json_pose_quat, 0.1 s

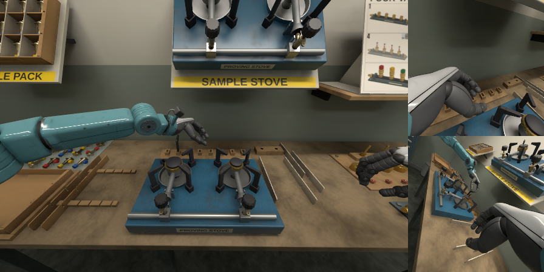R 408 -385 181, 17 19 -97, 65 72 26, 22, tips 15 28 124, 21 65 125, 4 66 126. L 635 -1 152, -8 -72 -69, -100 10 1, 27, tips 15 -26 124, 21 -68 125, 5 -68 126. Base. Head 0 33. Camera 212 0 438, 84 0 -54, 0 -100 0
{"right": {"position": [0.408, -0.385, 0.181], "rotation": [0.047, 0.356, 0.926, 0.121], "gripper": 0.022, "thumb": [0.015, 0.028, 0.124], "index": [0.021, 0.065, 0.125], "middle": [0.004, 0.066, 0.126]}, "left": {"position": [0.635, -0.001, 0.152], "rotation": [0.292, 0.619, -0.681, 0.260], "gripper": 0.027, "thumb": [0.015, -0.026, 0.124], "index": [0.021, -0.068, 0.125], "middle": [0.005, -0.068, 0.126]}, "base": [0.000, 0.000, 0.000], "head": [0.000, 0.571]}

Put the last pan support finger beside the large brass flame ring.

{"right": {"gripper": 0.023, "middle": [0.004, 0.065, 0.125]}, "left": {"position": [0.648, 0.016, 0.147], "rotation": [0.259, 0.692, -0.609, 0.288], "thumb": [0.015, -0.026, 0.125]}, "head": [-0.002, 0.572]}
